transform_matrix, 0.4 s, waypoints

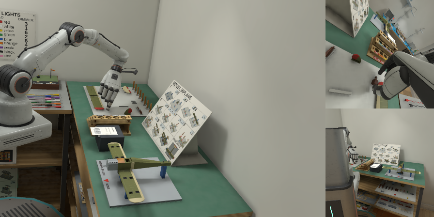R 621 8 42, -17 12 -98, -73 -69 4, 26, tips 21 34 176, 22 99 178, 9 62 106, -14 57 94, -30 55 85. Base. Camera -599 -1291 793, 74 56 -38, 64 -75 16
matrix: 0.666 -0.727 -0.167 0.621 -0.719 -0.686 0.116 0.008 -0.199 0.043 -0.979 0.042; gripper: 0.026; thumb: 0.021 0.034 0.176; index: 0.022 0.099 0.178; middle: 0.009 0.062 0.106; ring: -0.014 0.057 0.094; little: -0.030 0.055 0.085
base: 0.000 0.000 0.000

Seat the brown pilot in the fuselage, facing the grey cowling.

matrix: 0.667 -0.726 -0.167 0.621 -0.718 -0.686 0.117 0.008 -0.200 0.042 -0.979 0.027; index: 0.022 0.100 0.178
